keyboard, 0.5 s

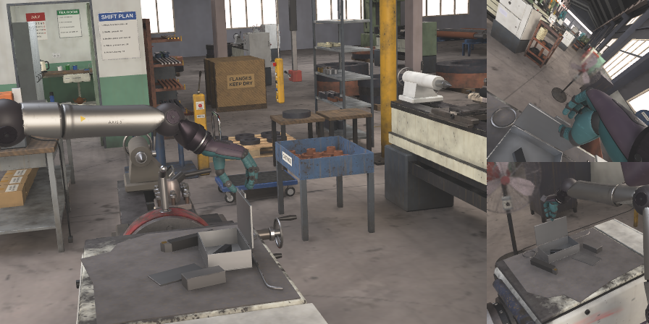R -30 410 1567, 23 97 5, 95 -23 19, 20, tips 16 29 124, 21 64 125, 4 65 126, -13 66 121, -28 68 109. Camera 1824, -1 22 98, 100 6 0

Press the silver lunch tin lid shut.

> f12
